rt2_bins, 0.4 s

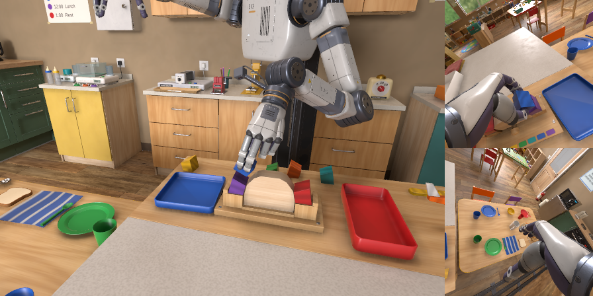R 625 7 458, 0 0 -100, 100 0 0, 96, tips 15 -12 123, 21 106 124, 4 106 125, -13 107 122, -28 104 102. L 490 414 133, 18 -19 -97, -74 -67 0, 39, tips 15 -20 124, 23 -73 125, 6 -73 125, -10 -42 56, -22 -42 51. Base. Camera 846 866 400, -50 -78 -38, -84 54 0

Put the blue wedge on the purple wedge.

0 128 128 128 128 128 128 0 128 128 128 128 128 128 128 128 128 128 128 128 128 128 128 129 128 122 130 129 128 191 127 129 128 128 128 128 128 128 128 127 127 128 128 128 128 128 128 128
